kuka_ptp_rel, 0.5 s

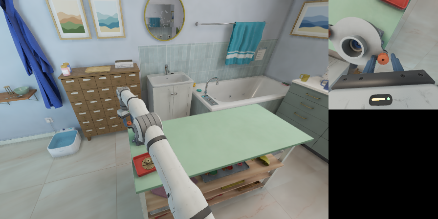R joints -16 66 33 0 81 160, 783 207 996, -1 0 -100, -59 81 0, 42. Torso joints 547. Camera 11 131 1598, 81 -18 -55, -21 -98 0

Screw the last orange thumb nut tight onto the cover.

PTP_REL {A1 -0.05, A2 0.37, A3 -0.74, A4 -0.10, A5 0.59, A6 -54.00}
